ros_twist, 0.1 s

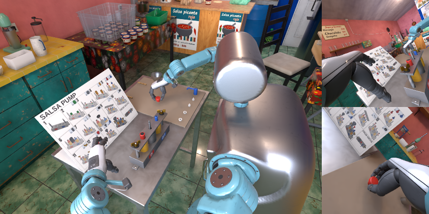R 511 -312 63, 0 0 -100, 99 15 0, 22, tips 15 29 124, 23 66 125, 4 67 125. L 488 193 176, 15 -62 -77, -64 53 -56, 96, tips 15 12 123, 21 -106 124, 4 -106 125. Base. Camera 153 509 730, 30 -71 -63, -93 -36 -3

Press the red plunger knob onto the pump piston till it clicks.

right_twist: {linear: {x: -0.049, y: 0.171, z: 0.134}, angular: {x: 0.00, y: 0.00, z: 0.00}}
right_gripper: {position: 0.008}
right_thumb: {thumb_x: -0.003, thumb_y: -0.004, thumb_z: 0.010}
right_index: {index_x: 0.000, index_y: 0.000, index_z: 0.000}
right_middle: {middle_x: 0.000, middle_y: 0.000, middle_z: 0.000}
left_twist: {linear: {x: 0.000, y: 0.000, z: 0.000}, angular: {x: 0.00, y: 0.00, z: 0.00}}
left_gripper: {position: 0.096}
left_thumb: {thumb_x: 0.000, thumb_y: 0.000, thumb_z: 0.000}
left_index: {index_x: 0.000, index_y: 0.000, index_z: 0.000}
left_middle: {middle_x: 0.000, middle_y: 0.000, middle_z: 0.000}
cmd_vel: {linear: {x: 0.000, y: 0.000}, angular: {z: 0.00}}
